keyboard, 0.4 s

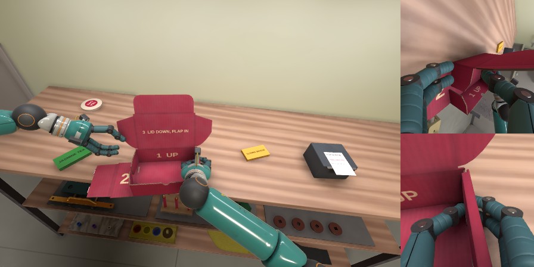R 19 555 419, 4 57 82, 100 -4 -2, 3, tips 0 -9 144, 12 11 146, -12 11 146. L -251 490 434, 81 57 14, 56 -82 11, 40, tips 0 30 146, 12 -28 147, -12 -28 147. Base. Camera 578, 4 70 71, 100 -6 0

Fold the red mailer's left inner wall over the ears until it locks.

R> x2 L> a30 r6 s66 e3 x1
